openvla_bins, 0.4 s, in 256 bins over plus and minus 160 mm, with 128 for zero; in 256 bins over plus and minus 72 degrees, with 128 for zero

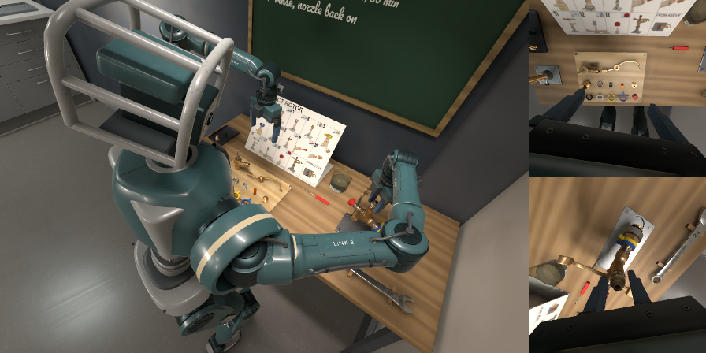R 382 97 860, -6 68 73, 12 74 -67, 35. L -4 -166 902, -7 68 73, 65 59 -48, 110. Base. Camera 850, 7 -68 -73

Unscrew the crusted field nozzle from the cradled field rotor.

128 128 128 123 184 189 82 128 128 128 128 128 128 255 128 128 128
